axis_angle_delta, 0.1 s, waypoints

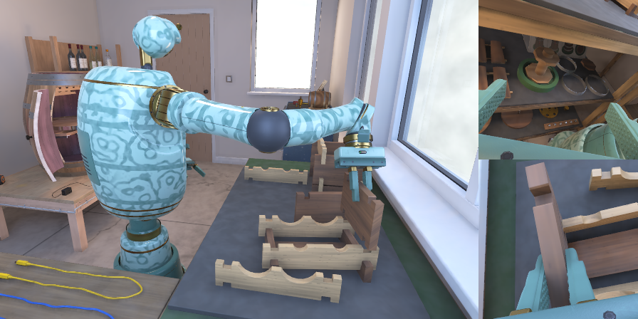R 356 -635 187, -27 -39 -88, -81 58 0, 18. L 314 202 -10, 21 -91 -36, -93 -30 20, 110. Base. Camera -269 -1002 487, 55 78 -30, 82 -57 1

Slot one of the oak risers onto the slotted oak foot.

right position: 0.0 0.0 -2.1; rotation: -0.39 -0.12 -0.91 0.3; gripper: 0.0
left position: 0.0 0.1 0.0; rotation: 0.51 -0.30 0.81 0.5
base: 0.0 0.0 0.0
